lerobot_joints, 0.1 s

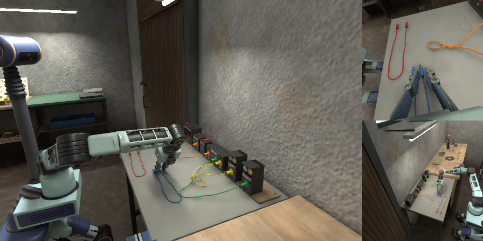R joints 73 64 82 94 -27 78 -88, 476 -63 24, -8 59 -80, 99 14 0, 22. Torso joints 206. Base. Camera 250 -970 559, 33 89 -30, 93 -36 -3
{"j1.pos": 72.8, "j2.pos": 63.7, "j3.pos": 82.1, "j4.pos": 93.5, "j5.pos": -26.7, "j6.pos": 77.9, "j7.pos": -88.2, "grip.pos": 16, "t1.pos": 205.8, "forward.pos": 0.0, "left.pos": 0.0, "turn_left.pos": 0.0}

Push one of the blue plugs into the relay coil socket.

{"j1.pos": 72.8, "j2.pos": 63.9, "j3.pos": 81.9, "j4.pos": 93.6, "j5.pos": -26.9, "j6.pos": 77.7, "j7.pos": -88.3, "grip.pos": 8, "t1.pos": 205.4, "forward.pos": 0.3, "left.pos": 0.0, "turn_left.pos": 0.0}
